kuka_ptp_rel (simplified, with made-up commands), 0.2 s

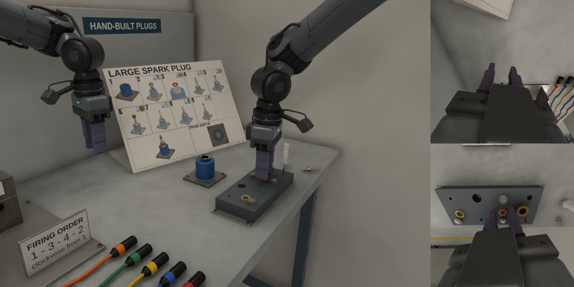R joints 20 49 -60 80 -51 -32 43, 343 -351 56, 0 0 -100, 81 -59 0, 27. L joints 33 7 -53 59 -68 -57 52, 441 40 112, 0 0 -100, -85 -52 0, 33. Torso joints 738. Base. Camera -300 -93 387, 91 -19 -36, -20 -98 1

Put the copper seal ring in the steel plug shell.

R: PTP_REL {A1 -0.03, A2 -0.34, A3 -0.14, A4 -0.66, A5 0.43, A6 0.11, A7 -0.46}
